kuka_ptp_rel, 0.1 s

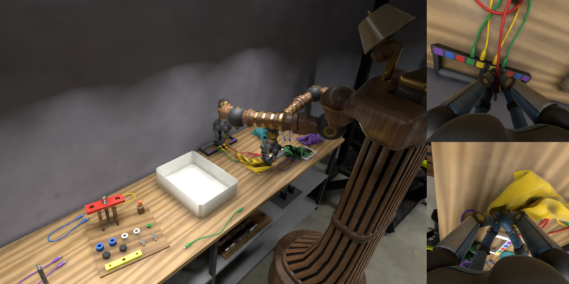R joints 9 77 -109 104 71 -82 112, 497 99 57, 2 -12 -99, 98 -20 5, 0, tips 0 -4 177, 9 5 178, 6 15 169, -9 12 178. L joints 31 80 -104 64 87 -74 18, 831 242 83, 0 0 -100, -96 30 0, 0, tips 0 6 182, 10 -2 184, -1 -9 182, -11 0 182. Torso joints 398. Base. Camera -479 1331 1170, 66 -52 -54, -59 -81 5

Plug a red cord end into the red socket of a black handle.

R: PTP_REL {A1 -0.11, A2 -0.10, A3 -0.04, A4 -0.23, A5 -0.06, A6 0.06, A7 -0.07}
R: GRIP(0.6)
L: PTP_REL {A1 1.04, A2 0.07, A3 -0.39, A4 1.22, A5 -0.05, A6 0.51, A7 2.20}
